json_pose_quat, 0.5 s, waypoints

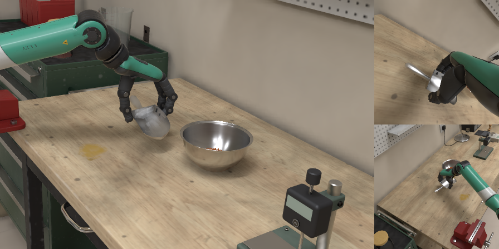R 817 343 72, 8 5 -100, 83 54 10, 64, tips 22 14 153, 30 98 155, 6 99 154. Camera 1091 -848 561, -13 91 -39, 98 17 7
{"arm": {"position": [0.817, 0.343, 0.072], "rotation": [0.024, 0.476, 0.878, 0.042], "gripper": 0.064, "thumb": [0.022, 0.014, 0.153], "index": [0.030, 0.098, 0.155], "middle": [0.006, 0.099, 0.154]}}

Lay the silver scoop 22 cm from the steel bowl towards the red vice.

{"arm": {"position": [0.851, 0.396, 0.042], "rotation": [0.024, 0.451, 0.891, 0.049], "gripper": 0.049, "thumb": [0.022, 0.026, 0.152], "index": [0.030, 0.089, 0.154], "middle": [0.006, 0.094, 0.154]}}
